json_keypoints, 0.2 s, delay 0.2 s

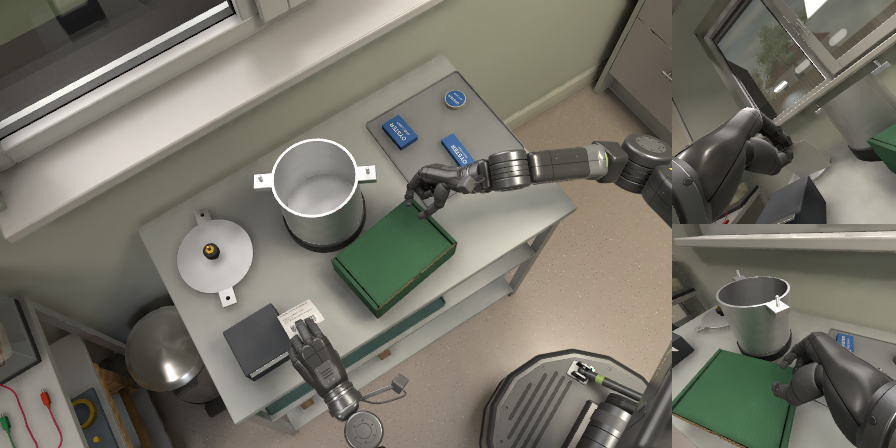R 623 -98 138, 16 60 -79, 97 -26 0, 12, tips 15 27 125, 15 66 126, 7 43 74, -10 40 66, -22 39 60. L 656 240 167, 78 -30 -55, -51 20 -84, 0, tips 15 -40 124, 24 -50 126, 7 -52 125, -10 -41 58, -22 -41 53. Base. Camera 366 349 1294, 30 -26 -92, -81 -58 -10
{"right": {"points": [603.9, -169.7, 232.1, 607.7, -94.0, 137.7, 638.7, -102.4, 137.7], "thumb": [15.0, 27.5, 124.6], "index": [15.1, 66.1, 125.8], "middle": [6.5, 43.0, 73.8], "ring": [-10.3, 40.1, 65.8], "little": [-21.7, 38.7, 59.9]}, "left": {"points": [562.6, 276.1, 232.5, 651.4, 241.9, 158.7, 661.5, 237.9, 175.5], "thumb": [15.1, -39.9, 123.6], "index": [23.9, -50.1, 125.6], "middle": [6.6, -52.1, 124.9], "ring": [-9.9, -40.8, 57.7], "little": [-21.6, -40.5, 52.6]}, "base": [0.0, 0.0, 0.000]}

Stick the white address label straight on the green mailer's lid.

{"right": {"points": [604.1, -169.8, 231.7, 607.9, -94.1, 137.2, 638.8, -102.5, 137.2], "thumb": [14.5, 27.0, 124.7], "index": [14.9, 66.0, 125.8], "middle": [6.5, 42.7, 73.3], "ring": [-10.4, 40.3, 65.4], "little": [-21.5, 38.6, 60.0]}, "left": {"points": [540.5, 186.2, 231.7, 632.8, 154.2, 161.3, 642.5, 150.7, 178.4], "thumb": [16.3, -49.2, 120.1], "index": [22.3, -44.2, 123.3], "middle": [6.0, -47.4, 122.7], "ring": [-9.8, -43.3, 55.5], "little": [-21.6, -41.4, 50.7]}, "base": [0.0, -0.1, 0.000]}
